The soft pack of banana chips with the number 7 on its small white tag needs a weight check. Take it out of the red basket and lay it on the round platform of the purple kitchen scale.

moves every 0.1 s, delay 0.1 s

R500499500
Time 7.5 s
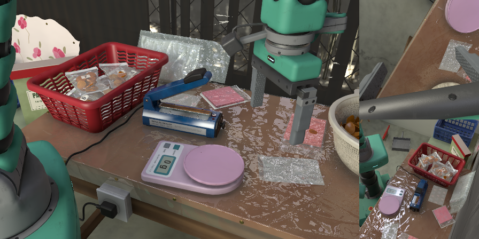C533 R538581374500600500466500594110e491482360

R495499507500497500500
R487499519500492500500
R478499531500488500500
R473500540500484500500
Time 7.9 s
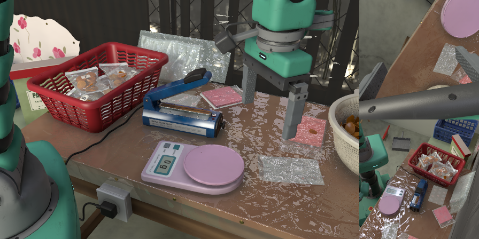C533 R535581379500600500459500591110e489482362

R469501545500482500500
R467502546501481501500
R466502546501481501500
R466501545501481500500
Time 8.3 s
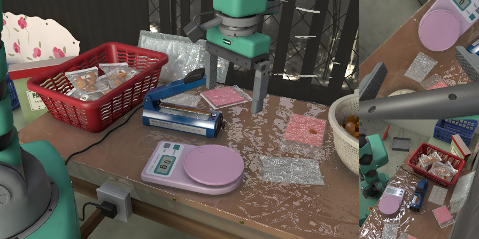C533 R522582398500600500436501577110e482480373

R465501544500481500500
R464502543501481501500
R463504543501482501500
R462504541501482501500
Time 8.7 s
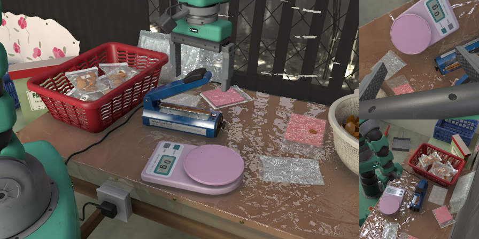C533 R507583417501600500417501556110e474480385

R461504540500481501500
R460504539500481501500
R458504538501481501500
R457504537501481501500
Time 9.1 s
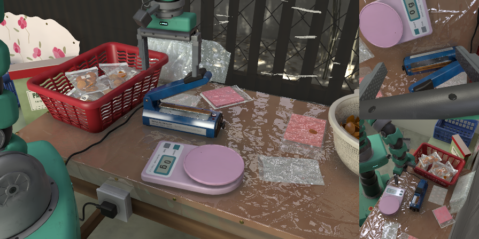C533 R491585434501600499405501531110e465481396

R456505536501481501500
R456506535500481501500
R455506534500481501500
R454506533501481501500
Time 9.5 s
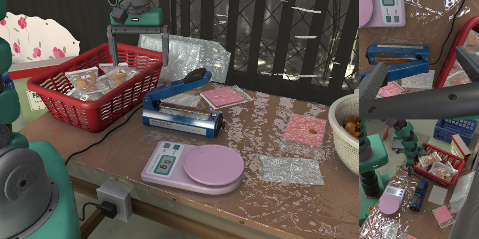C533 R473588450501600499400501503110e456482408

R453507531501482501500
R452508530500482501500
R453508529500482501500
R455507527501483501500
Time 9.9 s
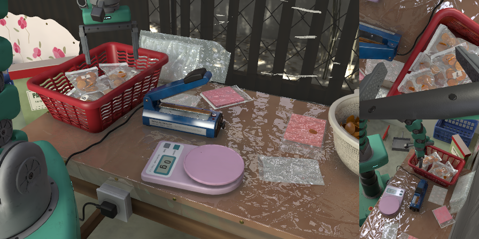C533 R453591464501600499403501475110e445485419

R462505523501486501500
R472504517500489501500
R484502510500494501500
R493501504
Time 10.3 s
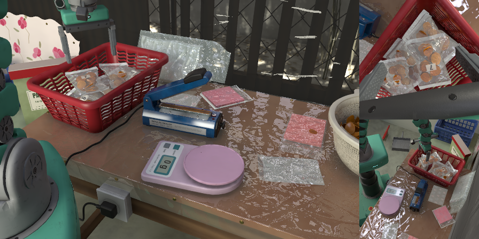C533 R439593472501600499410500457110e436488428

hold
hold
hold
R500499500500499500500
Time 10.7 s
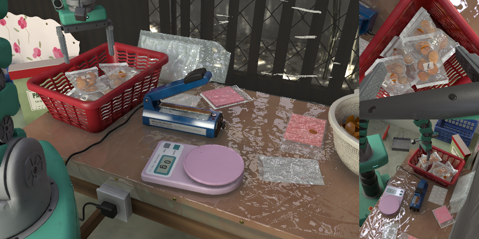C533 R438593473500600500410500457110e435488428

R499502500
R497512502500501501500
R494523505499502503500
R492532507498501504500
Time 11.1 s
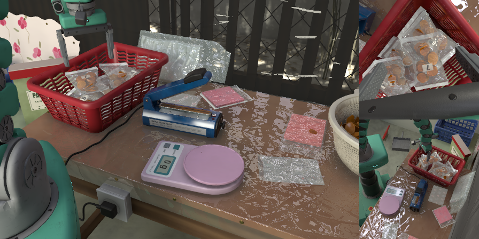C533 R437597474499600499410499457110e436490430

R492536506499501503500
R494533503499501502500
R496526502500501502500
R498523502
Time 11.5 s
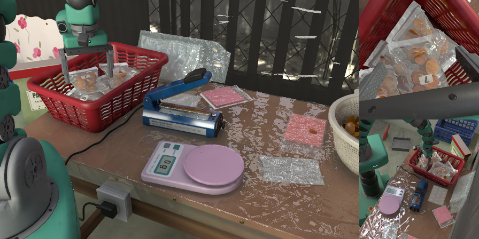C533 R434612476495600497409494459110e437500439

R499523500
R500520500
R500516500
R500508500
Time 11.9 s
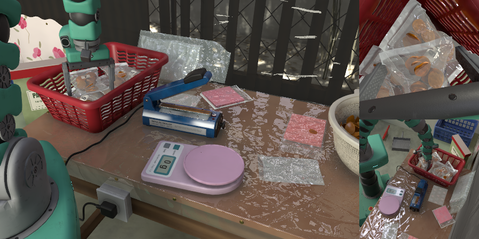C533 R434622476494600497409493459110e438507444

hold
R500498499500500500460
R499499499500500500460
R499499500500500500467
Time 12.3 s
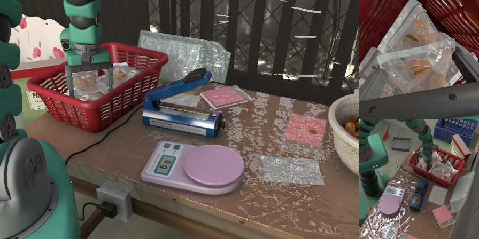C533 R434623476494600497409493459084e438508445

hold
hold
hold
hold
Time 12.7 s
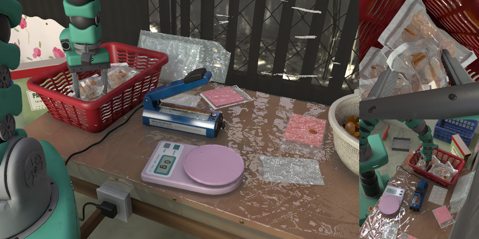C533 R434623476494600497409493459066e438508445

hold
hold
hold
hold
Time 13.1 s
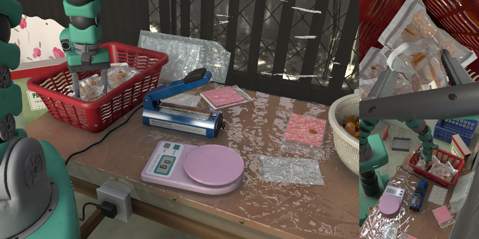C533 R434623476494600497409493459066e438508445

hold
hold
hold
hold
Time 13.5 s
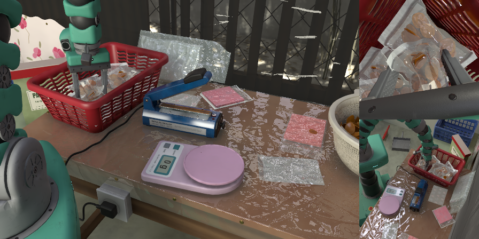C533 R434623476494600497409493459066e438508445

hold
hold
hold
hold
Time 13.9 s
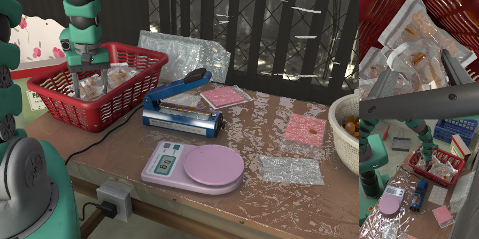C533 R434623476494600497409493459066e438508445

hold
hold
hold
hold
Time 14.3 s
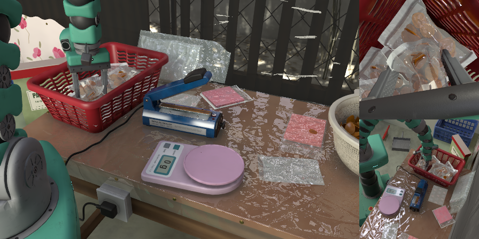C533 R434623476494600497409493459066e438508445

hold
hold
hold
hold
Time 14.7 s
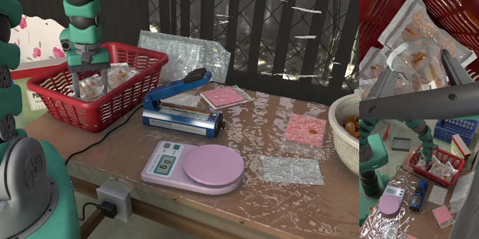C533 R434623476494600497409493459066e438508445

hold
hold
hold
hold
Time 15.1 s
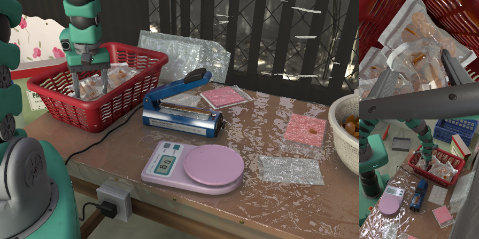C533 R434623476494600497409493459066e438508445

hold
hold
hold
hold
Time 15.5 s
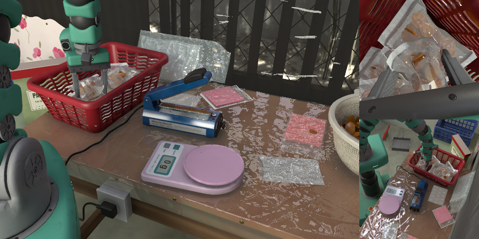C533 R434623476494600497409493459066e438508445

hold
hold
hold
hold
